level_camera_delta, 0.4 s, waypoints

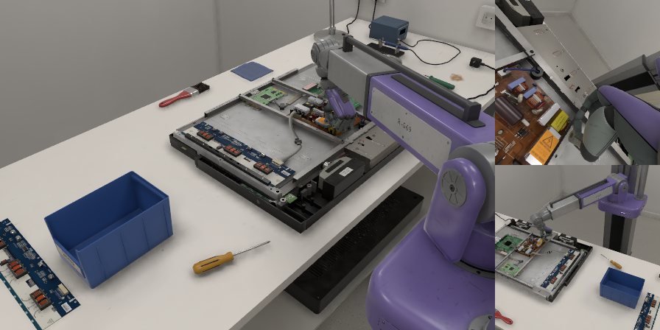R 242 707 1120, -28 96 5, 74 25 -63, 0, tips 17 38 104, 20 53 103, 7 34 78, -8 30 70, -17 31 63. Camera 1596, -1 59 80, 100 2 0

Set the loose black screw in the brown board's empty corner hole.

R501512498501500500500t500503498i500497499m500500500r500500498l501500501
